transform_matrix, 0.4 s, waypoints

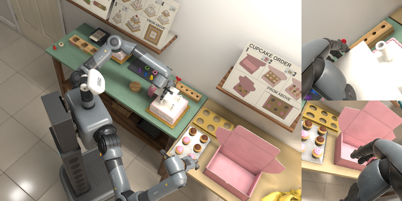R 330 -509 318, 0 0 -100, 100 0 0, 96, tips 17 -13 122, 29 106 123, 6 107 125, -18 107 121. L 592 11 173, 0 -1 -100, -91 -41 0, 96, tips 17 23 117, 30 -117 117, 6 -117 118, -19 -117 115. Base. Camera -193 -824 1632, 36 46 -81, 86 -50 10
right matrix: 0.000 1.000 0.000 0.330 1.000 0.000 0.000 -0.509 0.000 0.000 -1.000 0.318; gripper: 0.096; thumb: 0.017 -0.013 0.122; index: 0.029 0.106 0.123; middle: 0.006 0.107 0.125; ring: -0.018 0.107 0.121
left matrix: 0.411 -0.912 0.001 0.592 -0.912 -0.411 -0.012 0.011 0.011 0.004 -1.000 0.173; gripper: 0.096; thumb: 0.017 0.023 0.117; index: 0.030 -0.117 0.117; middle: 0.006 -0.117 0.118; ring: -0.019 -0.117 0.115
base: 0.000 0.000 0.000

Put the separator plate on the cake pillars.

left matrix: 0.412 -0.911 -0.002 0.607 -0.911 -0.412 -0.010 -0.022 0.009 0.006 -1.000 0.163; thumb: 0.017 0.017 0.120; index: 0.030 -0.113 0.118; middle: 0.006 -0.116 0.118; ring: -0.019 -0.114 0.116
